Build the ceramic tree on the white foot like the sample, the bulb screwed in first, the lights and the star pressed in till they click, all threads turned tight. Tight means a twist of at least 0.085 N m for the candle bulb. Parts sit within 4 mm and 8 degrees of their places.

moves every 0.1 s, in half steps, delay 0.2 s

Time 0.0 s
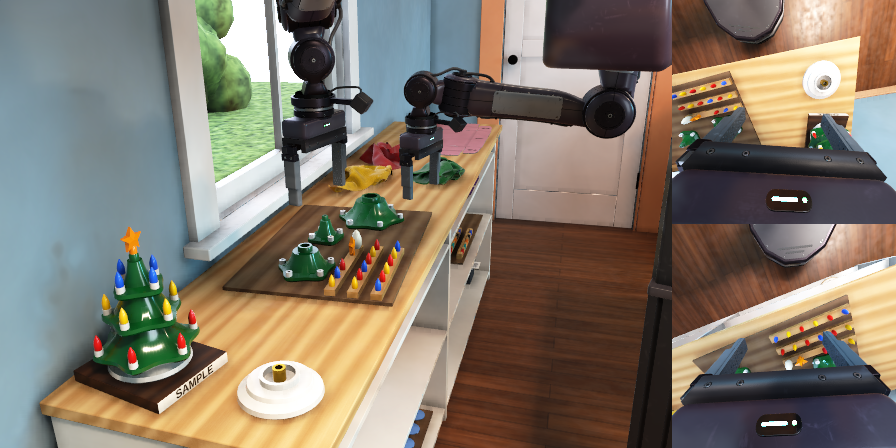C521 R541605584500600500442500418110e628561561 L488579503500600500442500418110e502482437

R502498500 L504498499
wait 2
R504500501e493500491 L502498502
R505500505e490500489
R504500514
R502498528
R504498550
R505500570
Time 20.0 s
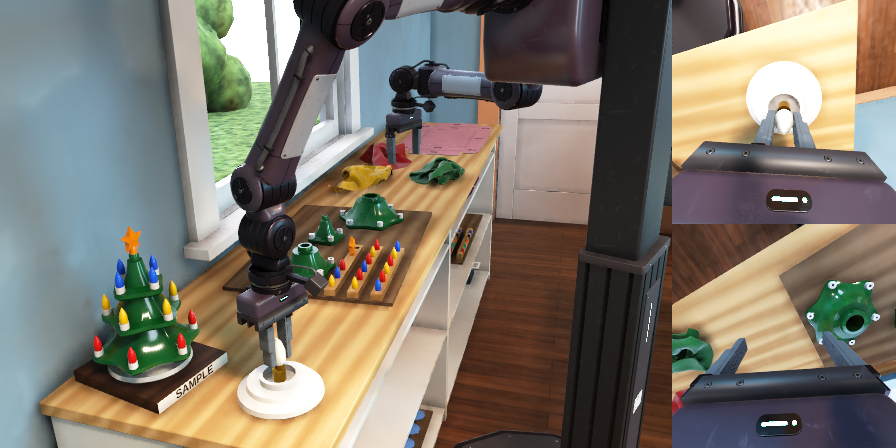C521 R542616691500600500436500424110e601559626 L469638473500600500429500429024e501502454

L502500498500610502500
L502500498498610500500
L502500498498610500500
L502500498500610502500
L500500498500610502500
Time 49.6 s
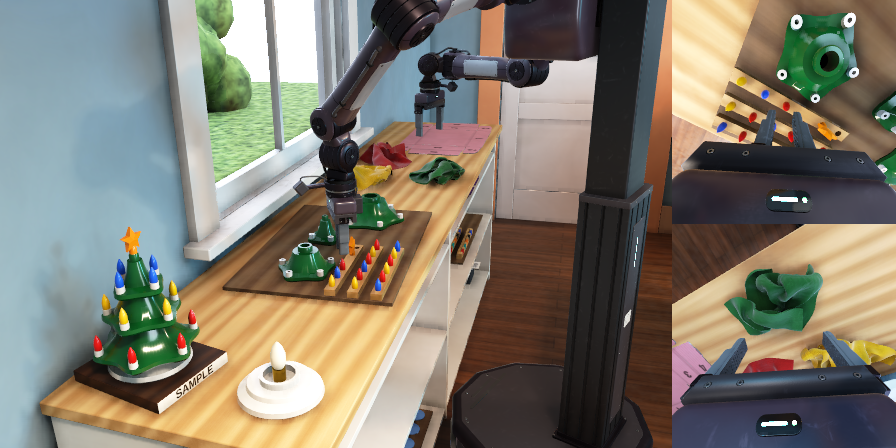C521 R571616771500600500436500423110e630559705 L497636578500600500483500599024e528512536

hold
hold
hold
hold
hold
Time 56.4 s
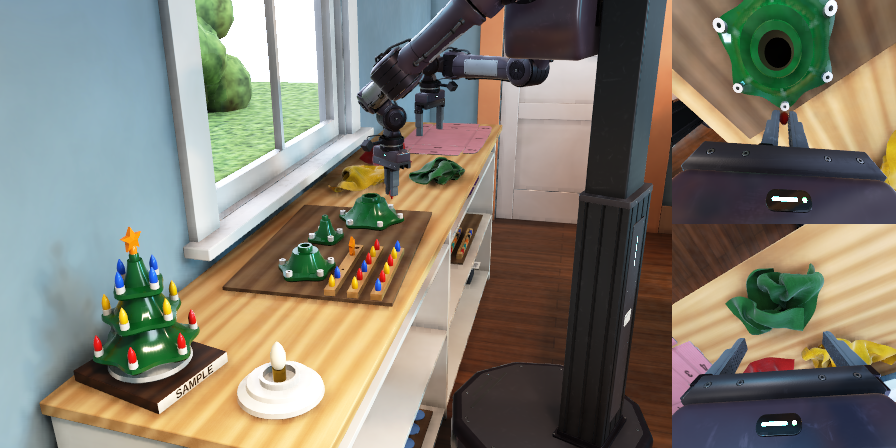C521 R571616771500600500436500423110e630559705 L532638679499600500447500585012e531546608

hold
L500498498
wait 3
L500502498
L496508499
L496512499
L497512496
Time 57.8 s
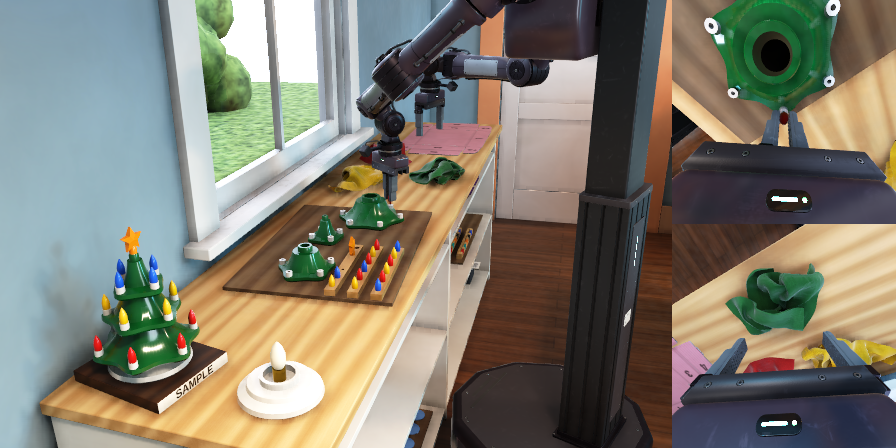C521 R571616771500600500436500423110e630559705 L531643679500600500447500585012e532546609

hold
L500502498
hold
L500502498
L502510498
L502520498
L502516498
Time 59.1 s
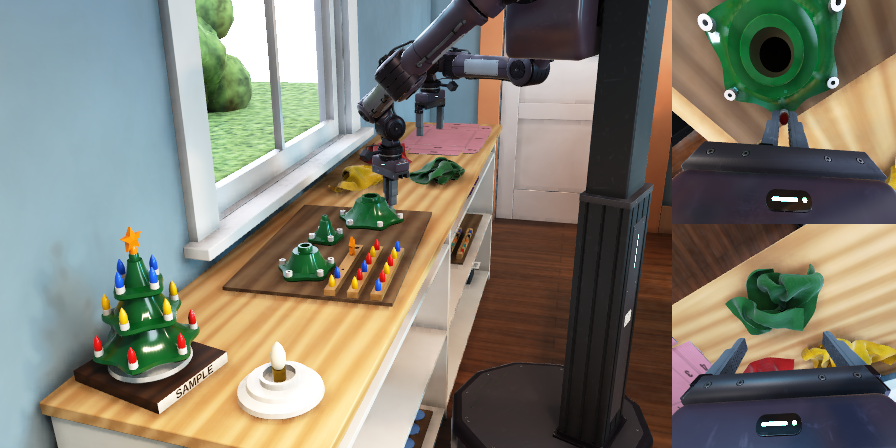C521 R571616771500600500436500423110e630559705 L531645679499600500447500585012e533547610

hold
hold
hold
hold
L502496498
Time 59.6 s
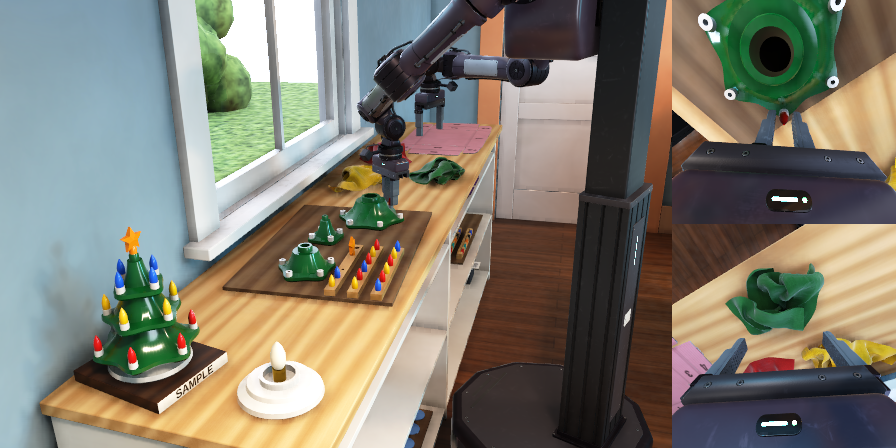C521 R571616771500600500436500424110e630559705 L531645679499600500447500585024e533547610

L500482498
L499464494
L497446478
L493438456
L487452427500498498500
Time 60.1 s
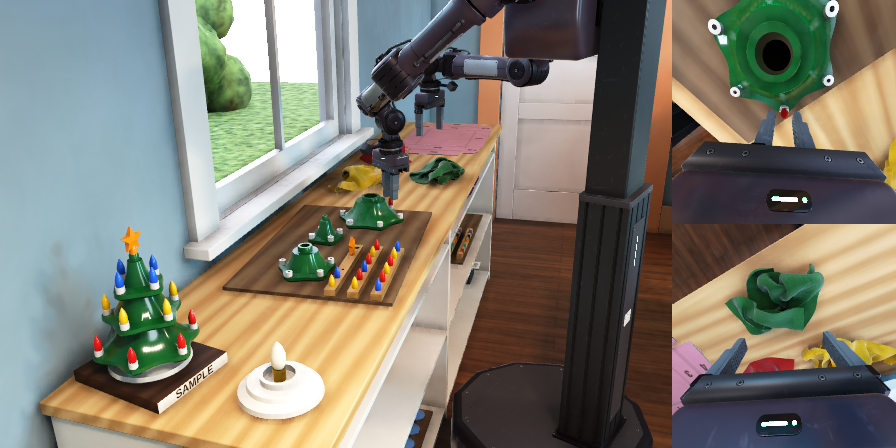C521 R571616771500600500436500423110e630559705 L531637678499600500447500585024e530546606

L483472403
L482488394
L480498394
L480504394
L482506394
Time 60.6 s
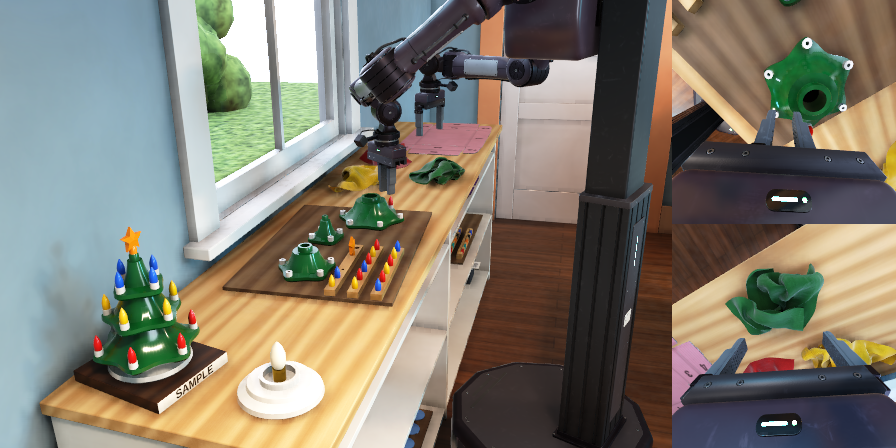C521 R571616771500600500436500423110e630559705 L526630653500600500447500585024e524542581

L482508394
L482510395
L483512399
L483514403
L485514415
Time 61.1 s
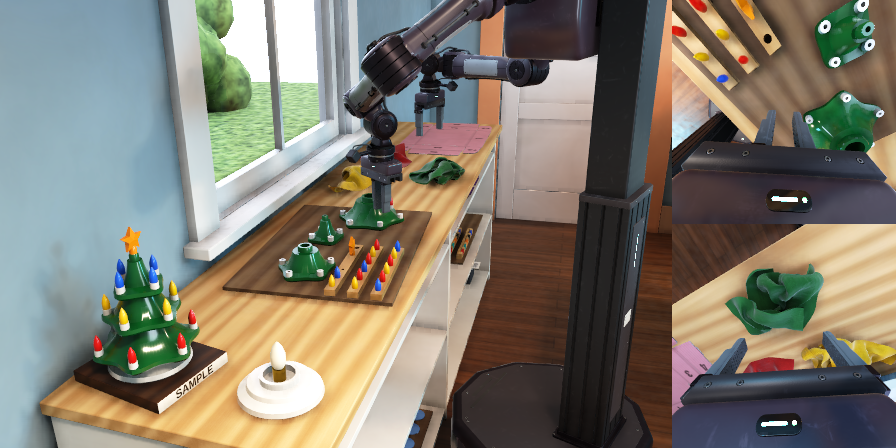C521 R571616771500600500436500423110e630559705 L521632627500600500447500585024e524535560

L489514429
L492518445
L494520460
L497518480
L501514494
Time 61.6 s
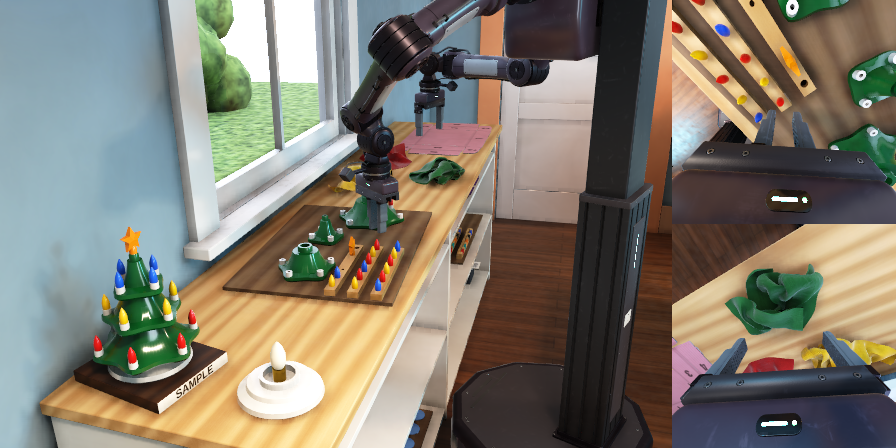C521 R571616771500600500436500423110e630559705 L517637607500600500447500585024e527526546

hold
hold
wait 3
L504498501
hold
hold
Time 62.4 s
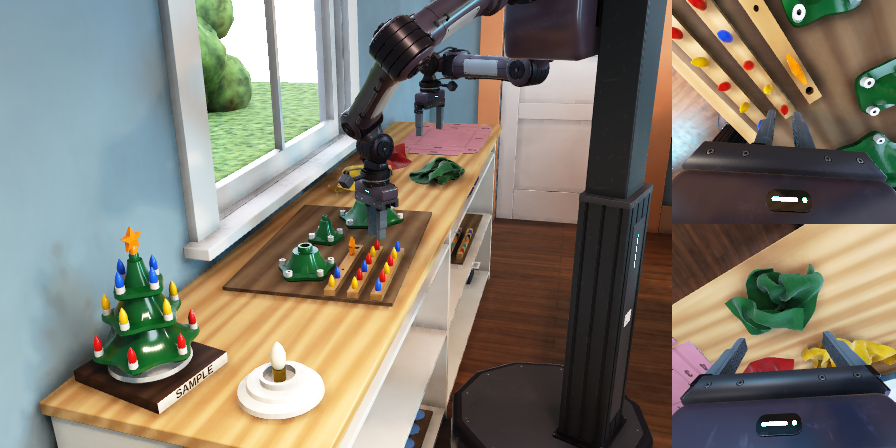C521 R571616771500600500436500423110e630559705 L517640605500600500447500585024e527526545

hold
L502506500
L500514500
L500524500
L502530500500500500476
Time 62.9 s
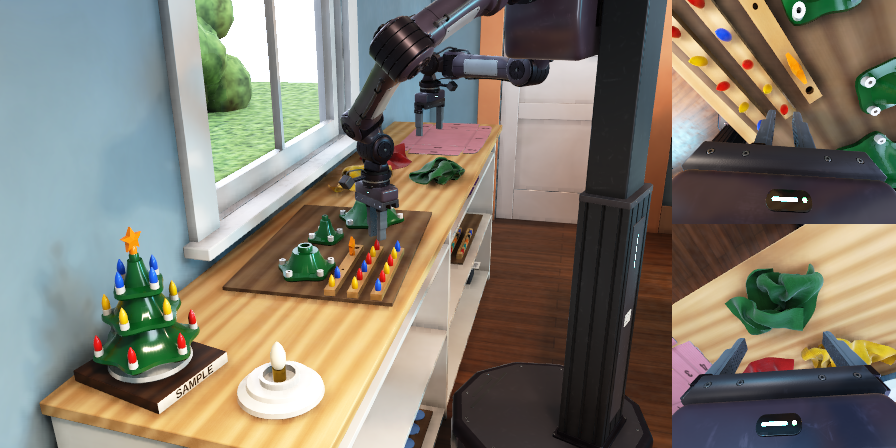C521 R571616771500600500436500423110e630559705 L517641605500600500447500585024e527526545

L502526500
L502516500
L502506500
hold
hold
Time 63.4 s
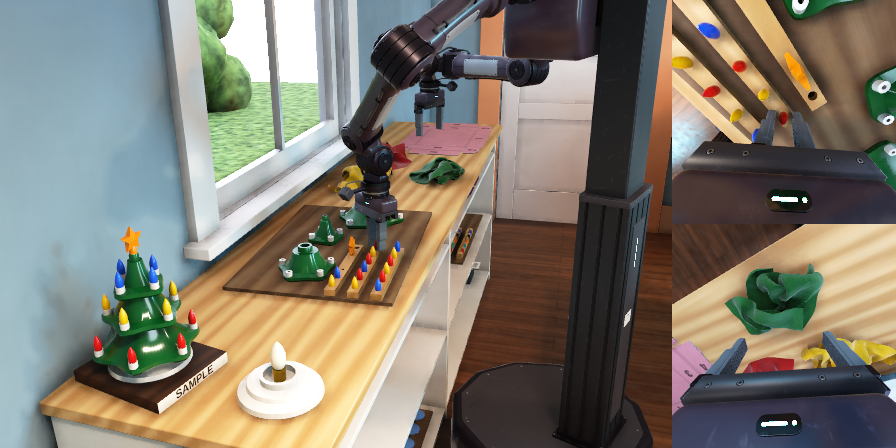C521 R571616771500600500436500423110e630559705 L517647606501600500447501585023e528530547

hold
L502500500
hold
hold
L502482500
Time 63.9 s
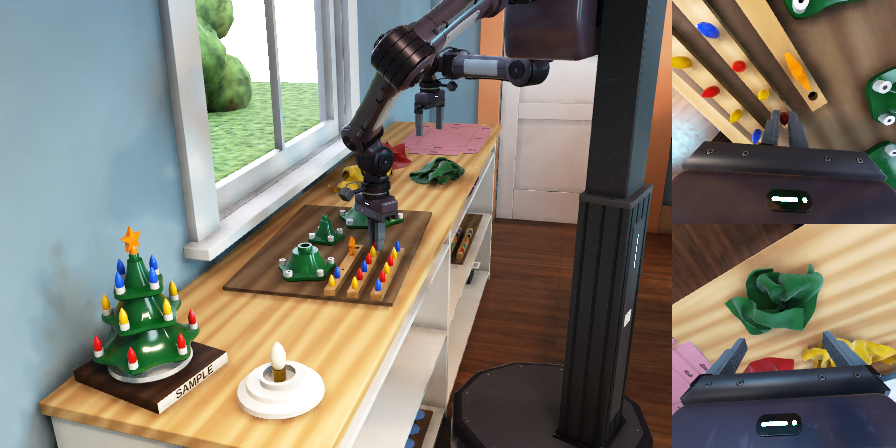C521 R571616771500600500436500423110e630559705 L517647605500600500447500585012e528530547

L501466504e490482498
L494458525
L485458551
L479464574500500500500
L473472589
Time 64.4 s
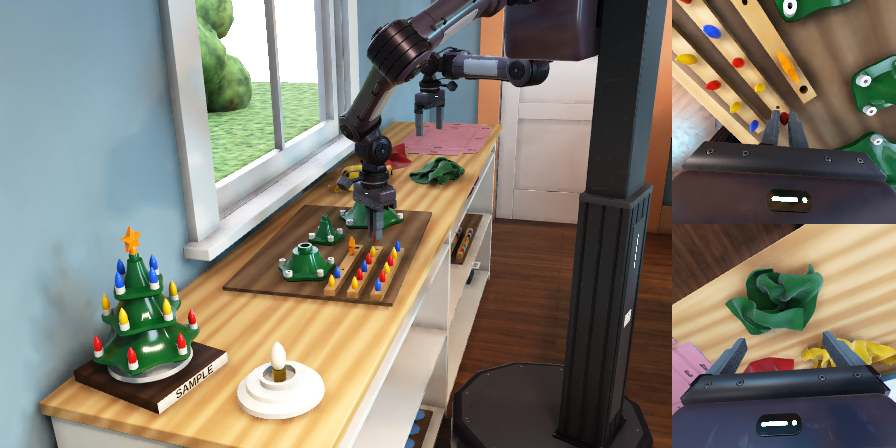C521 R571616771500600500436500423110e630559705 L516640609500600500447500585012e527528547

L474478595
L474480593
L473484589
L476488584
L479494574
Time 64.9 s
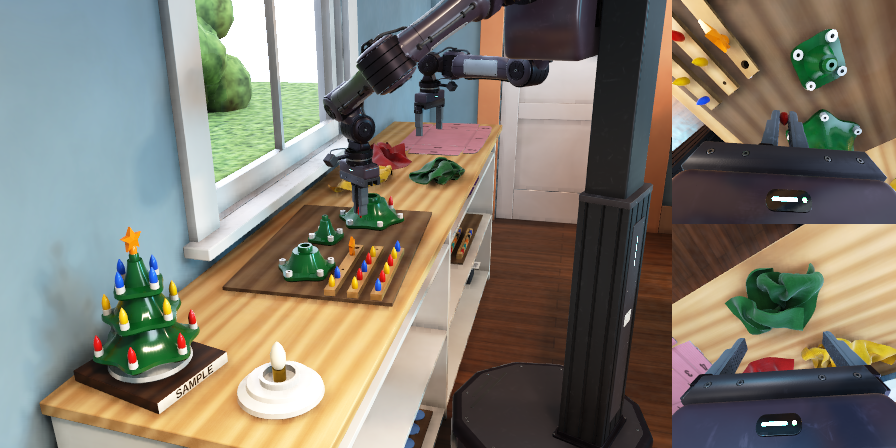C521 R571616771500600500436500423110e630559705 L507634637500600500447500585012e522536569

L483500561
L488512540
L493520523
L498518510
L500512500
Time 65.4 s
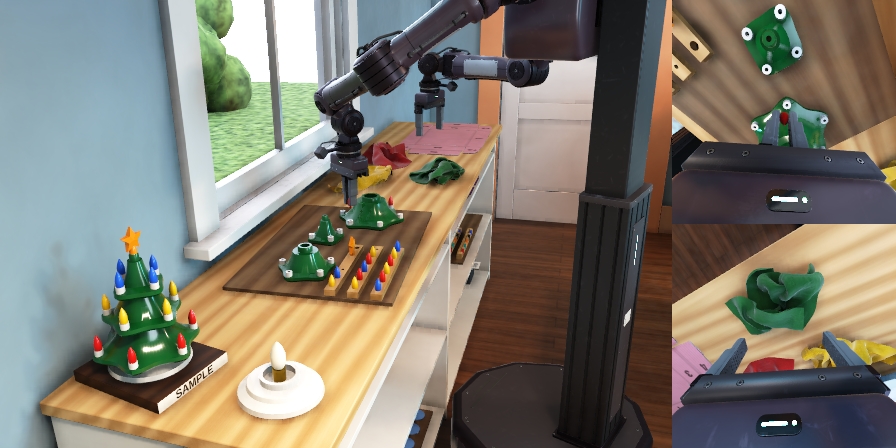C521 R571616771500600500436500423110e630559705 L502636651500600500447501585012e521539584

L504506497
hold
hold
R502498500
hold
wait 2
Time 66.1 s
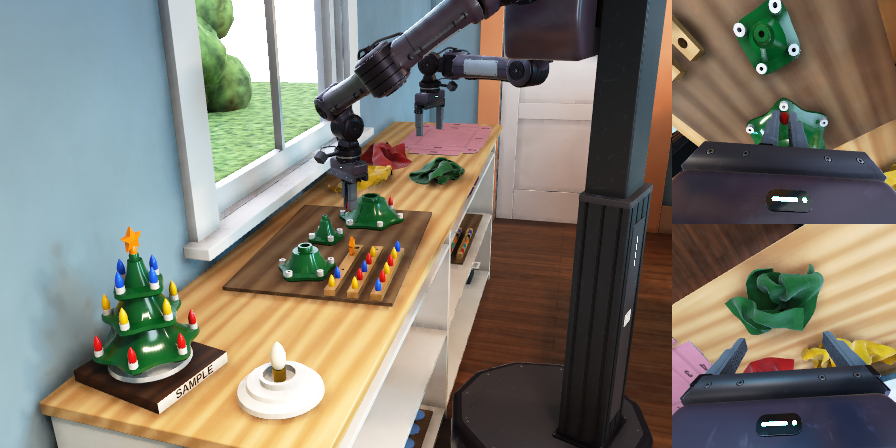C521 R571616771500600500436500423110e630559705 L502638652500600500447500585012e522540585

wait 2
L502506498
L502514498
L502518498
L502518498
L502516498
L504512499
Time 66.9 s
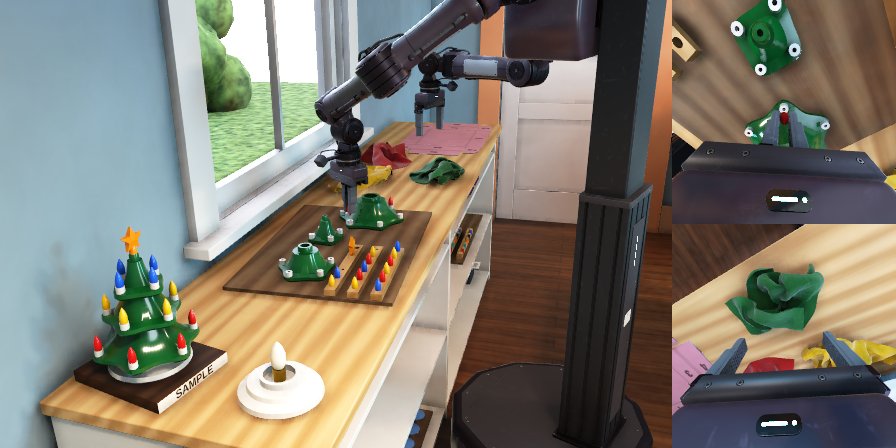C521 R571616771500600500436500423110e630559705 L502640652500600500447500585012e522541586

L502508500
L502508500
hold
hold
hold
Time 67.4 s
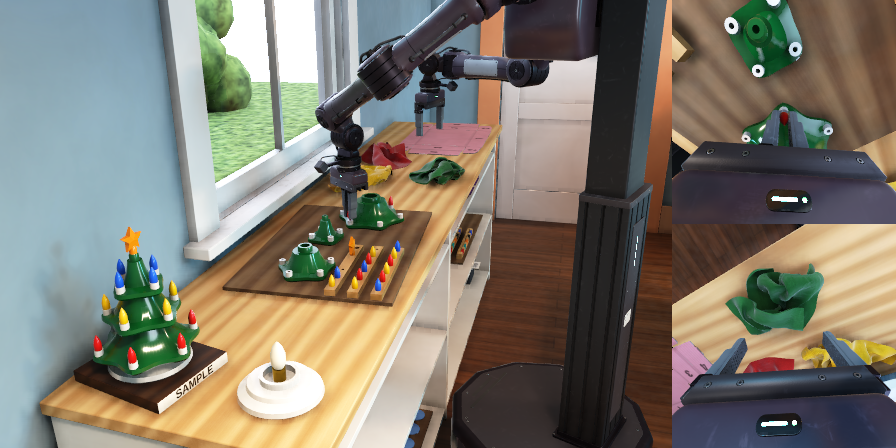C521 R571616771500600500436500423110e630559705 L502644652500600500447500585012e523542587

L502512498
L502522498500500502500
L500520498
L500512498
L500506498
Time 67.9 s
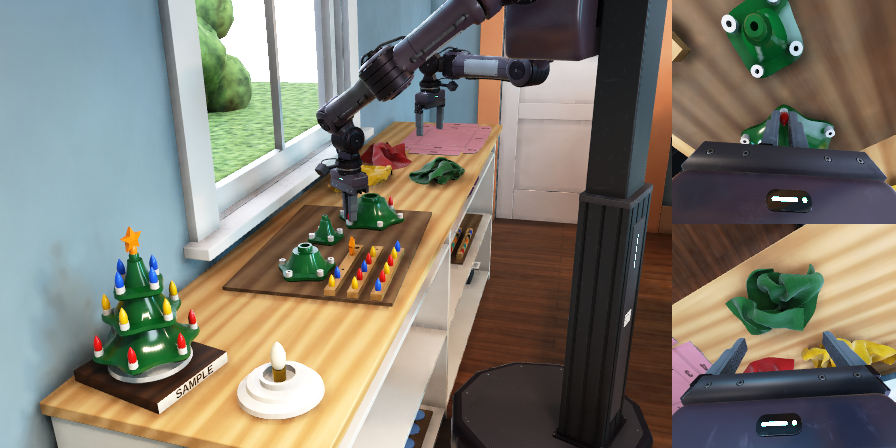C521 R571616771500600500436500423110e630559705 L502645652499600500447500585012e524543588

L500498498500500500512
L500496498
L500494500
hold
hold
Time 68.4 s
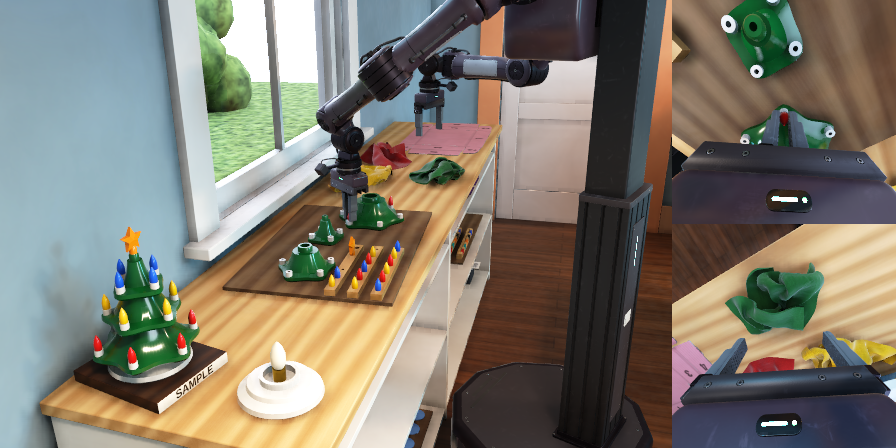C521 R571616771500600500436500423110e630559705 L502645652500600500447500585012e523543588

hold
L502498498
hold
hold
hold
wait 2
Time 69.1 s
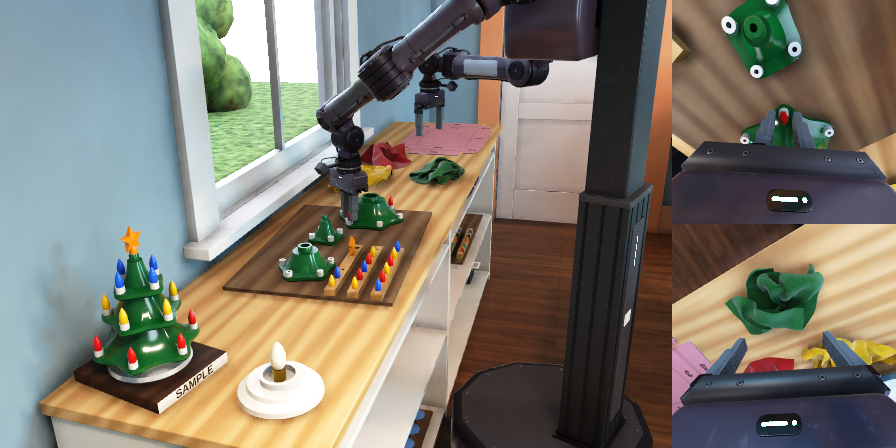C521 R571616771500600500436500423110e630559705 L502645652499600500447500585024e523542587

L504498497
hold
L502498498
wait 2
L502484498
L501468494
L505456479500494500500
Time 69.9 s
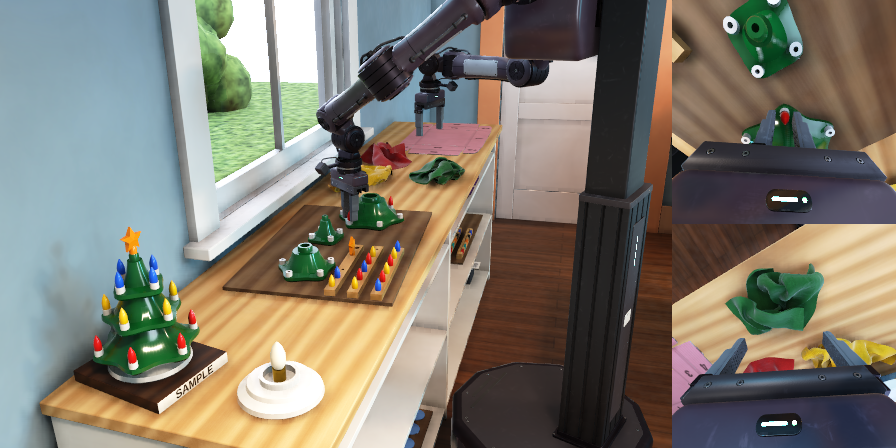C521 R571616771500600500436500423110e630559705 L502645651499600500447500585024e523542587

L508454458500488500500
L510466430500484500500
L513480411500480498500
L516488403502478498500
L516490403500478500500
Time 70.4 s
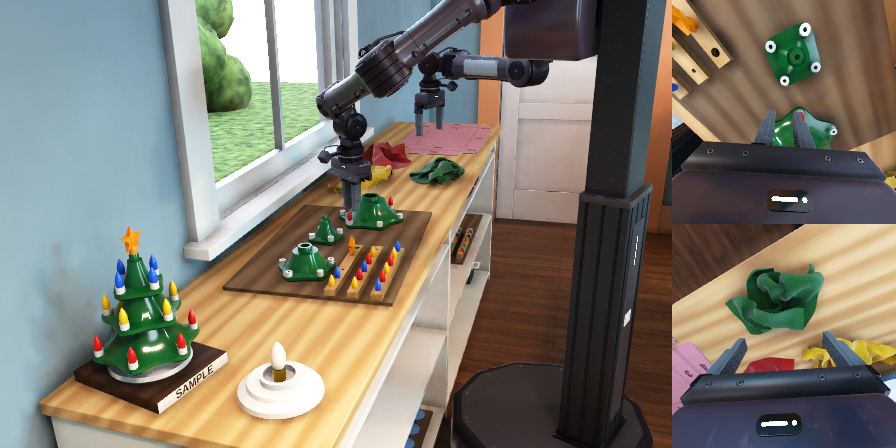C521 R571616771500600500436500423110e630559705 L504634637500600500437500578024e522537570

L514492403500478500500
L514494405500478498500
L514496403500480498500
L516500403500480500500
L514504409500480500500
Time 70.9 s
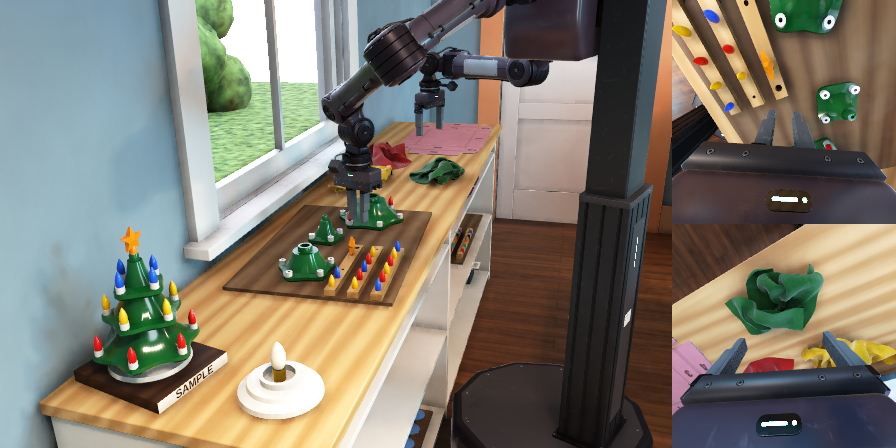C521 R571616771500600500436500423110e630559705 L507632613500600500423500564024e525529551

L514506417500480500500
L512510429500482500500
L511516440500486500500
L508522458500490500500
L504524475500492500500
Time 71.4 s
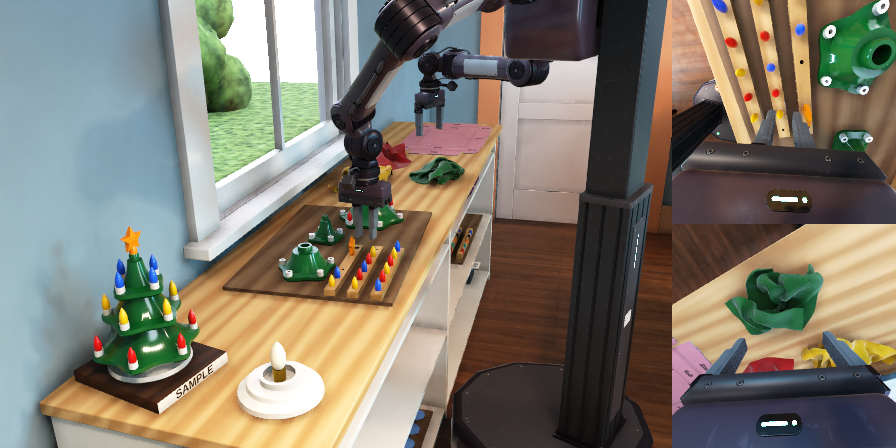C521 R571616771500600500436500423110e630559705 L510635590500600500413500549024e530516537

L504518489
L504512497
L504506499
hold
hold
